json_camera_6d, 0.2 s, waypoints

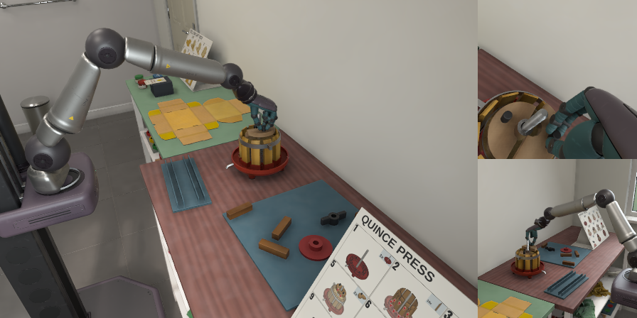R 84 -114 1208, 5 82 57, 93 -25 28, 4, tips 15 35 124, 24 52 124, 6 57 125, -10 43 56, -22 42 51. Base. Camera 736, -5 -85 -53
{"arm": {"position": [0.084, -0.114, 1.208], "rotation": [-0.375, -0.513, 0.772, 0.926, -0.253, 0.282], "gripper": 0.004, "thumb": [0.015, 0.035, 0.124], "index": [0.024, 0.052, 0.124], "middle": [0.006, 0.057, 0.125], "ring": [-0.010, 0.043, 0.056], "little": [-0.022, 0.042, 0.051]}, "base": [0.000, 0.000, 0.000]}

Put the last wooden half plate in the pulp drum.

{"arm": {"position": [0.084, -0.092, 1.222], "rotation": [-0.412, -0.571, 0.710, 0.910, -0.304, 0.283], "gripper": 0.000, "thumb": [0.015, 0.045, 0.121], "index": [0.022, 0.049, 0.123], "middle": [0.006, 0.051, 0.123], "ring": [-0.010, 0.042, 0.056], "little": [-0.022, 0.042, 0.051]}, "base": [0.000, -0.001, 0.000]}
